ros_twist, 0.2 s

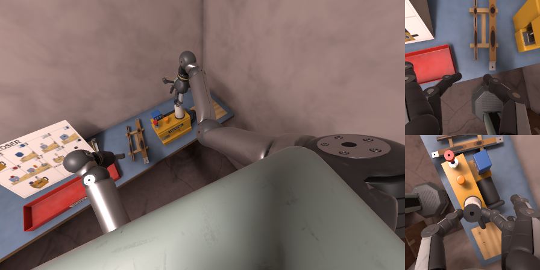R 694 -133 287, 6 34 -94, 99 -15 1, 30, tips 0 -25 145, 23 77 145, 0 22 146, -23 77 145. L 526 266 202, 41 -4 -91, -10 -99 0, 40, tips 0 30 145, 23 -102 129, 0 -28 146, -23 -103 129. Base. Camera 118 -28 843, 47 -22 -85, -41 -91 0

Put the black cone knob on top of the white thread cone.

right_twist: {linear: {x: -0.002, y: 0.003, z: -0.023}, angular: {x: 0.00, y: 0.00, z: 0.00}}
right_gripper: {position: 0.015}
right_thumb: {thumb_x: 0.000, thumb_y: 0.000, thumb_z: 0.000}
right_index: {index_x: 0.000, index_y: 0.000, index_z: 0.000}
right_middle: {middle_x: 0.000, middle_y: 0.000, middle_z: 0.000}
right_ring: {ring_x: 0.000, ring_y: 0.000, ring_z: 0.000}
left_twist: {linear: {x: 0.000, y: 0.000, z: 0.000}, angular: {x: 0.00, y: 0.00, z: 0.00}}
left_gripper: {position: 0.041}
left_thumb: {thumb_x: 0.000, thumb_y: 0.000, thumb_z: 0.000}
left_index: {index_x: 0.000, index_y: 0.000, index_z: 0.000}
left_middle: {middle_x: 0.000, middle_y: 0.000, middle_z: 0.000}
left_ring: {ring_x: 0.000, ring_y: 0.000, ring_z: 0.000}
cmd_vel: {linear: {x: 0.000, y: 0.000}, angular: {z: 0.00}}
